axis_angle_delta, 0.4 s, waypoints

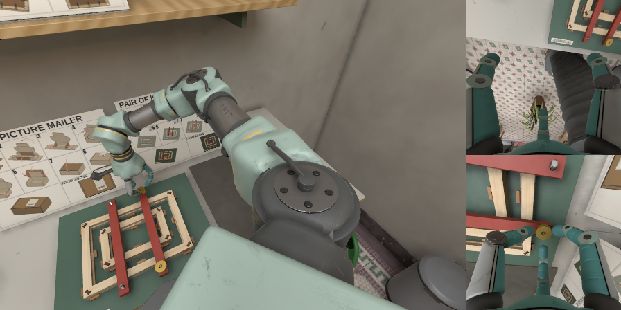R 540 -357 87, 1 0 -100, 49 -87 0, 36, tips 0 -26 146, 23 13 146, -23 13 147. L 444 85 346, 0 0 -100, 0 -100 0, 142, tips 0 82 147, 71 -41 147, -71 -41 147. Base. Head -65 44. Camera 61 -76 685, 30 -65 -70, -91 -42 0

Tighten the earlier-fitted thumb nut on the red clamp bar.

right position: 0.0 0.0 -1.5; gripper: 3.7; thumb: 0.0 0.0 0.0; index: 0.0 0.0 0.0; middle: 0.1 0.0 0.0
left position: 0.0 0.0 0.0; rotation: -0.70 0.72 -0.04 0.1
base: 0.0 0.0 0.0
